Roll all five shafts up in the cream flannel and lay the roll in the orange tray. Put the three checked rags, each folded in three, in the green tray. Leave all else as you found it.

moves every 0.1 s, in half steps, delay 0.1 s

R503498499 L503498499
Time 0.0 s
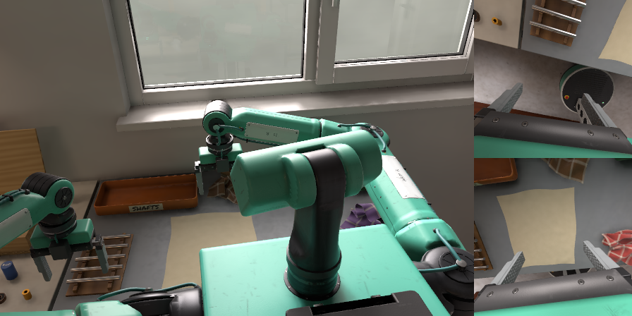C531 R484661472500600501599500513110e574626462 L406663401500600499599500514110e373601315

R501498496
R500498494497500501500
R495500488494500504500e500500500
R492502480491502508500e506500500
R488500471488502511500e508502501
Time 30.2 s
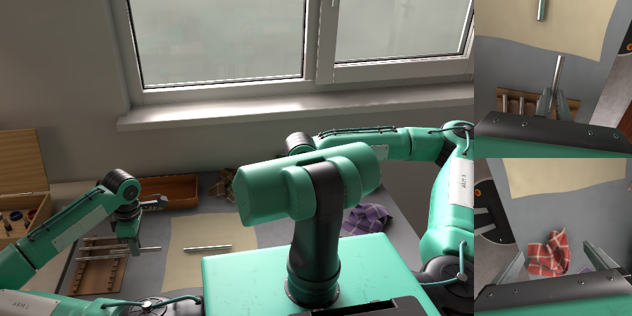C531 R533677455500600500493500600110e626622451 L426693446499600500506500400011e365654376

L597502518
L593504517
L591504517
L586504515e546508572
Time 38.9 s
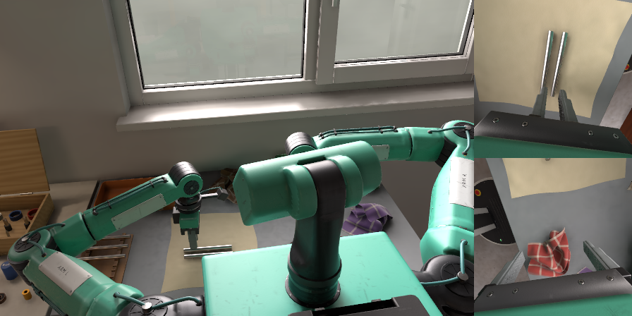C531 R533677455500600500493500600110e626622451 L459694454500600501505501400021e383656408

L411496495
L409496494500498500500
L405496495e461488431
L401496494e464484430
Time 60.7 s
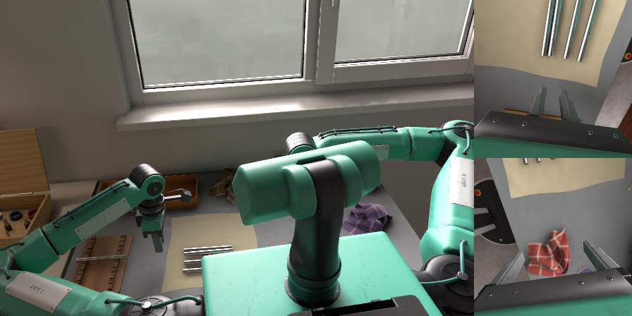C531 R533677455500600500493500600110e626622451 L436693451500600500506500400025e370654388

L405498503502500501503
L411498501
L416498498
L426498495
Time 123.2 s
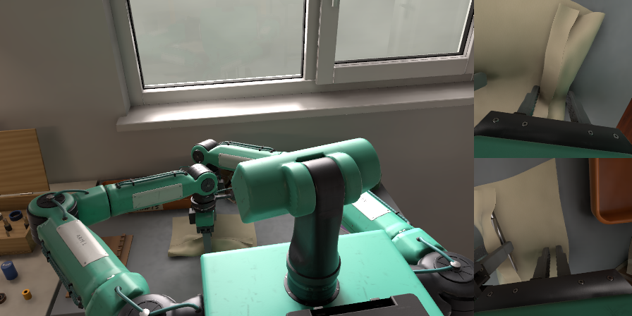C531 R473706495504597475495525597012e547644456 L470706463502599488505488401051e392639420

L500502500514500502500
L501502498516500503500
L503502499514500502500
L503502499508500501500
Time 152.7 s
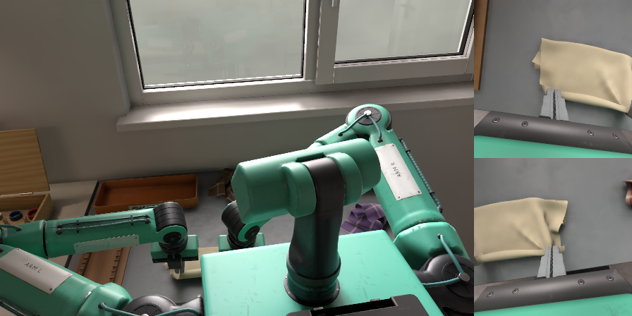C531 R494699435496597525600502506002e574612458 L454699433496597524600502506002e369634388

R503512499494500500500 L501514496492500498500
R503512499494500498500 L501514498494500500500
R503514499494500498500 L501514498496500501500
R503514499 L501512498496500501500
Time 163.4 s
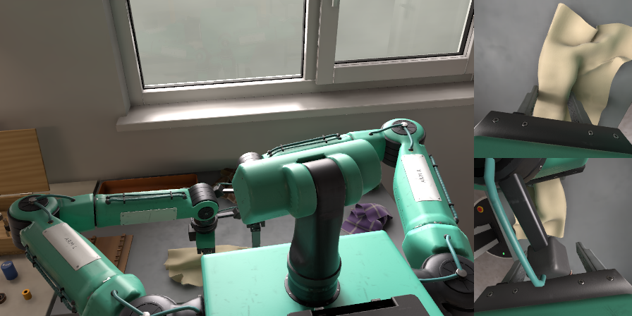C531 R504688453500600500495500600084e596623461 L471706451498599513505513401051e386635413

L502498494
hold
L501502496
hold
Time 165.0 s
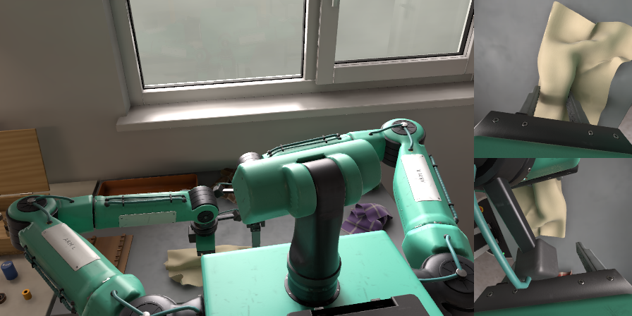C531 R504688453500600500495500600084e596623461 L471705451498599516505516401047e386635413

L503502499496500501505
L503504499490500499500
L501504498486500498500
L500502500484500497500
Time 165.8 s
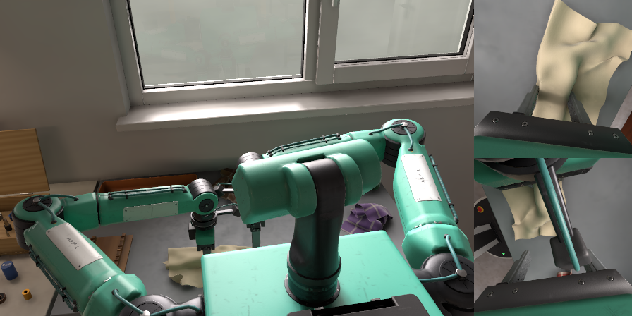C531 R504688453500600500495500600084e596623461 L471707451500600499506499400049e387637415

L502500494500500500490
L502500494502500501490
L501500496502500501490
hold
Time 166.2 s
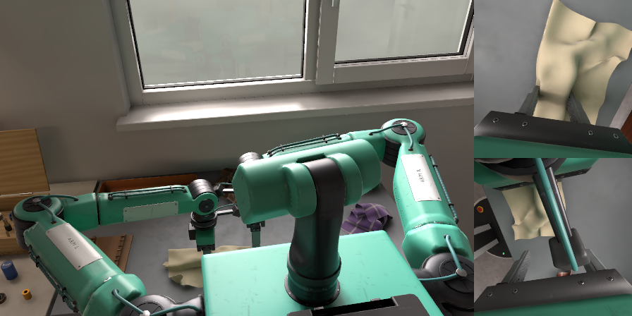C531 R504688453500600500495500600084e596623461 L471707451500600499506499400049e387637414

hold
hold
hold
L500498500506500502500
L502496501514500502500
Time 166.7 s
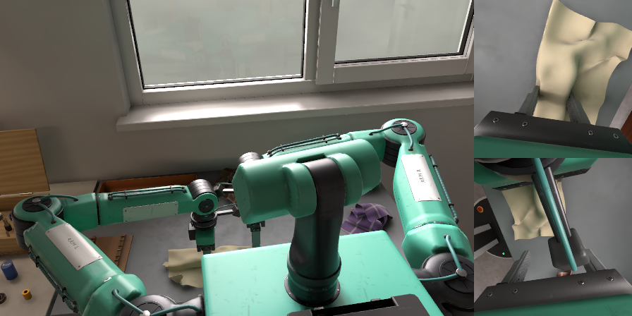C531 R504688453500600500495500600084e596623461 L471707450500600499506499400049e387637414

L502494501516500501500
L501494498514500502500
L501496496514500502500
L502496494514500502500
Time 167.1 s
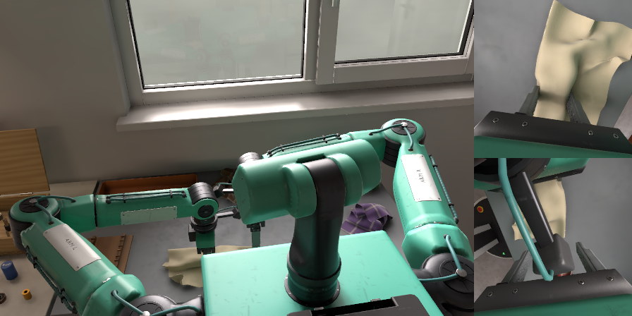C531 R504688453500600500495500600084e596623461 L471706451499600509506509401049e386636413

L500498494512500502500
L500500494510500503500
L501500496506500502495
hold
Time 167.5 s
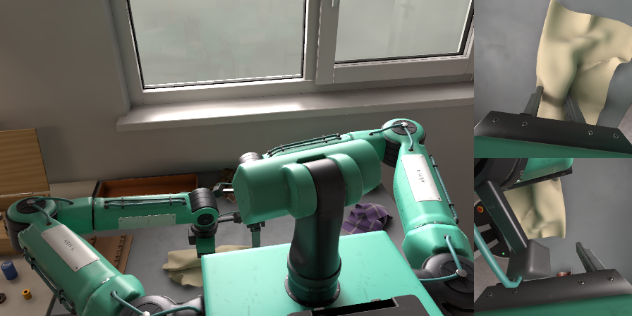C531 R504688453500600500495500600084e596623461 L471706450497598518505518402039e385636412

hold
hold
hold
hold
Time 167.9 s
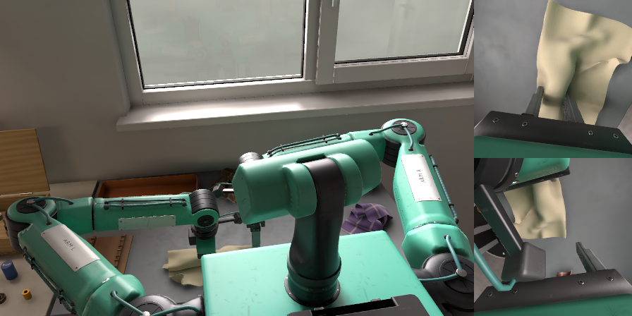C531 R504688453500600500495500600084e596623461 L471705450497598519506519402036e385636412

hold
L501498498
hold
hold
hold
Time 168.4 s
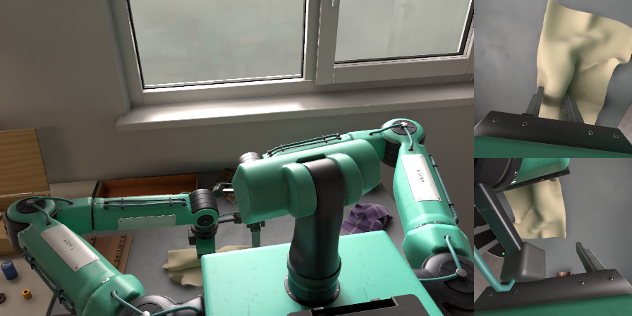C531 R504688453500600500495500600084e596623461 L471705449497598519506519402035e385636412

L503502499494500500507
L503504499488500498500
L502504501484500497500
L501504498482500496500
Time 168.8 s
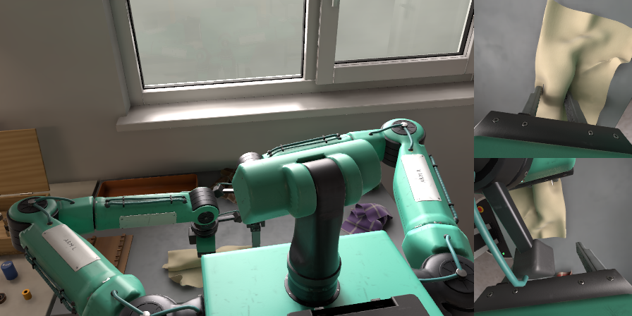C531 R504688453500600500495500600084e596623461 L471706450498599513506513401042e386636413

L501504498482500498500
L501502498482500498490
L503500497
L501500496496500499500
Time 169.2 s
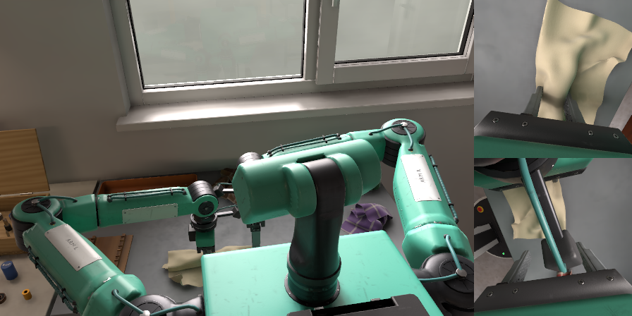C531 R504688453500600500495500600084e596623461 L471707450500600500506500400038e387637414

L501500496
L501500496500500500490
L501500496500500500490
L501500496500500500490
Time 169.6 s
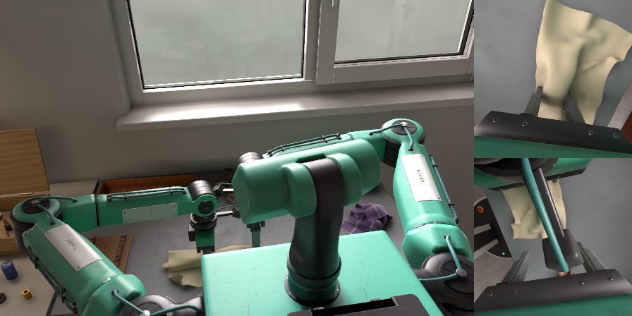C531 R504688453500600500495500600084e596623461 L471707449500600500506500400037e387637414

hold
hold
hold
hold
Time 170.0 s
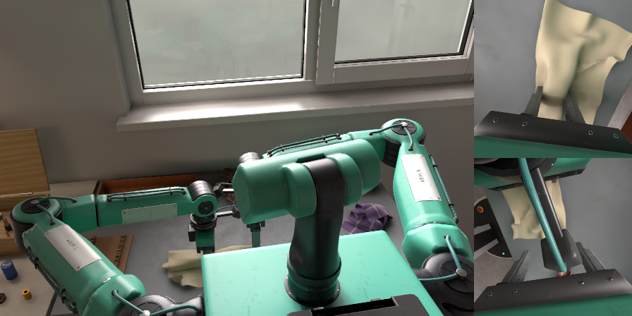C531 R504688453500600500495500600084e596623461 L471707449500600500506500400037e387637414

hold
hold
hold
hold
hold
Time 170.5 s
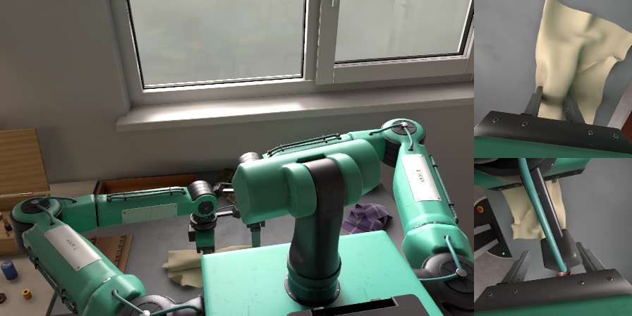C531 R504688453500600500495500600084e596623461 L471707449500600500506500400037e387637414

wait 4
L503500499499500502504
L503498499
L501496498
L501494498
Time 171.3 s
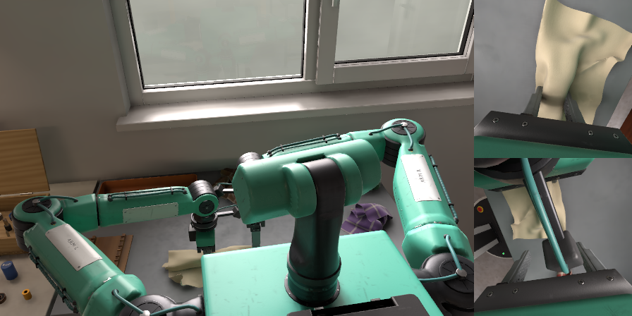C531 R504688453500600500495500600084e596623461 L471707449500600499506499400038e387637414

L501492498
L503490499
L503492499
L503492499
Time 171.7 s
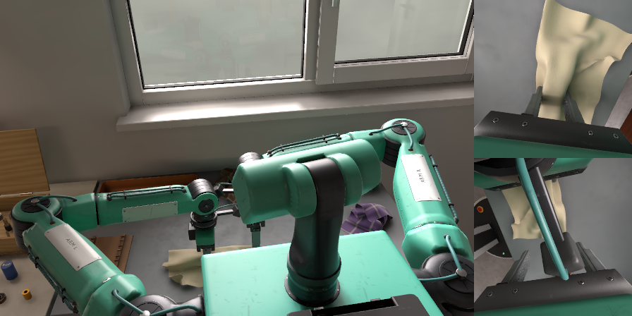C531 R504688453500600500495500600084e596623461 L471706449500600499506499400036e387637414

L501492498500500500504
L501490498
L503490499500500500504
L503490499500500500504
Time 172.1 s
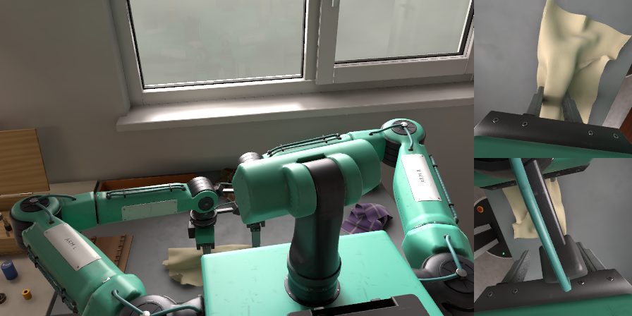C531 R504688453500600500495500600084e596623461 L471704449500600499506499400030e387636414

L503490499500500500504
L501490498500500500504
L501492498500500500504
hold
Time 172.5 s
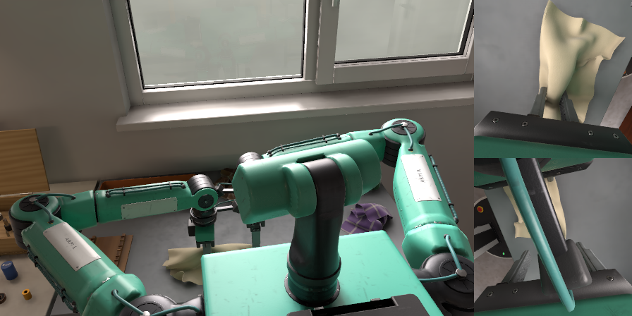C531 R504688453500600500495500600084e596623461 L471702449500600499506499400023e387635414

L501500498500500500504
hold
L501504498500500500504
hold
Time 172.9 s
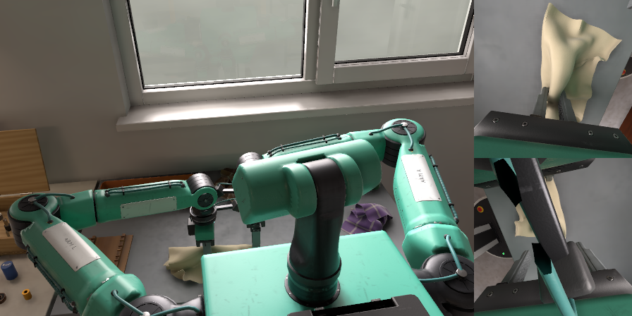C531 R504688453500600500495500600084e596623461 L471701449500600499506499400018e386635414

L501506498500500500504
L501504498500500500504
hold
hold
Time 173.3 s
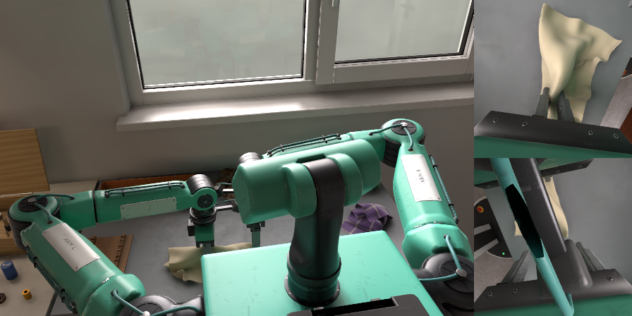C531 R504689453500600500495500600084e596623461 L471702449500600499506499400015e386635413

hold
L503496499
L503494499
L501490498
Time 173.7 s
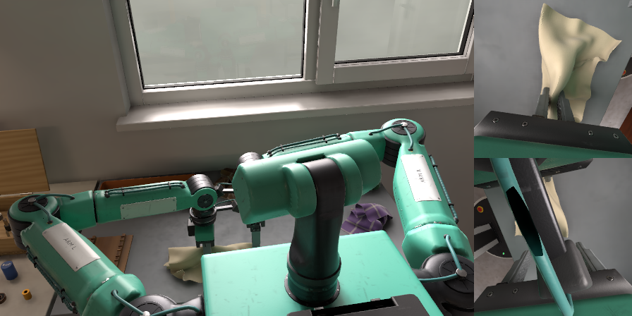C531 R504688453500600500495500600084e596623461 L471702449500600499506499400015e386635413

L501488498
L503488499
L503488499
L503488499
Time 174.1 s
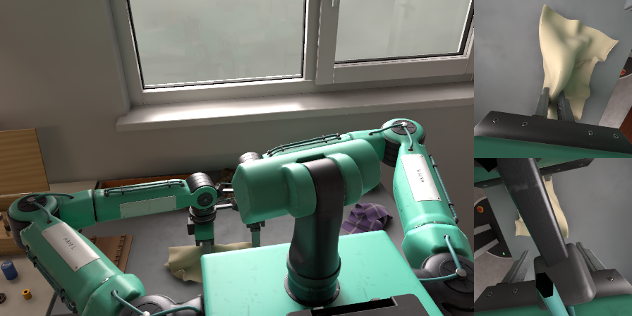C531 R504688453500600500495500600084e596623461 L471701449500600499506499400015e386635413

L501488498
L501486498e504488501
L503486499
hold
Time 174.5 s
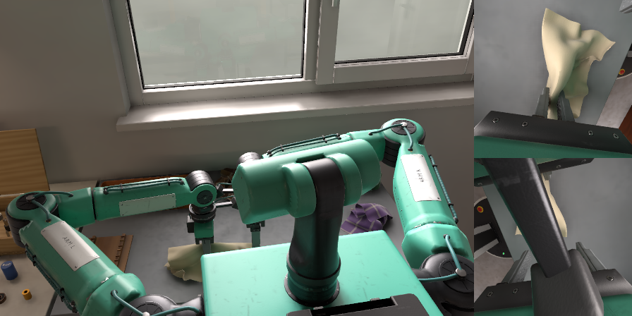C531 R504688453500600500495500600084e596623461 L471699449500600499506499400015e386633413

hold
L501494498
hold
hold
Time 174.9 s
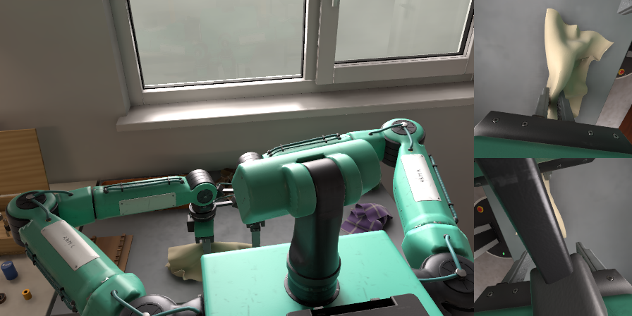C531 R504688453500600500495500600084e596623461 L471699449500600499506499400015e386633413

hold
R507498498 L503492499500500500492
R513496498500500500494 L503488499
R521492498 L503484499
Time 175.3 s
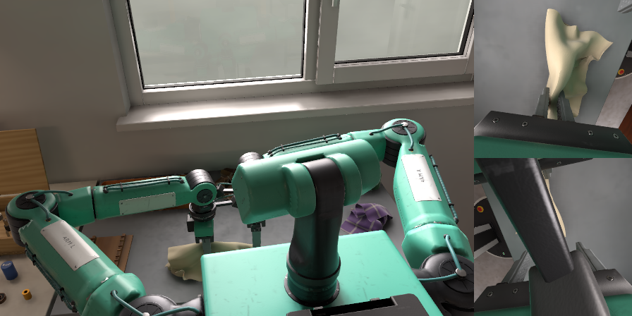C531 R505688453500600500495500600084e596623461 L471698449500600499506499400014e386633413

R526492498500500500492 L501480498
R528490498500500500496 L501478498
R525490500500500500496 L503476499
R525490500 L502478501
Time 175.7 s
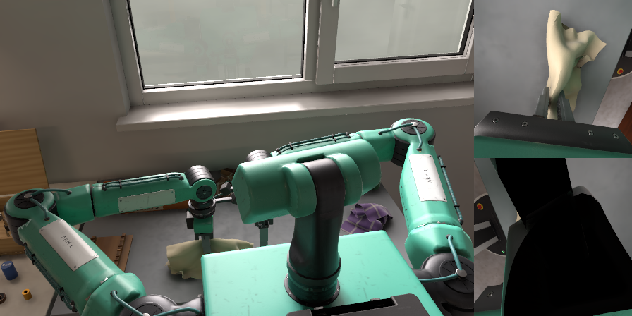C531 R510687453500600500494500600071e601623460 L471695449500600499506499400014e386632413

R526490498 L502478501
R526490498 L501478498
R525490500 L501476498
R525488500 L499476502
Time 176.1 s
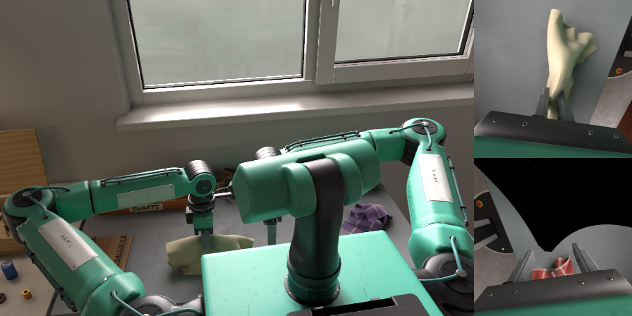C531 R515685453500600500495500600071e607622458 L471691449500600499506499400014e386630413

R528484498 L499474504
R526484498 L499472504
R526484498e524490491 L496472505
R525484500 L494472506
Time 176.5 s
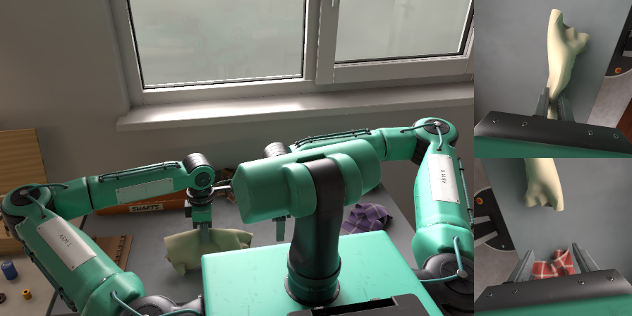C531 R520682453500600499495501600071e612622457 L470687451500600499506499400014e386628412

R525484500 L494472506
R523486499 L493474508
R521488498 L493476510
R517490499 L493478510
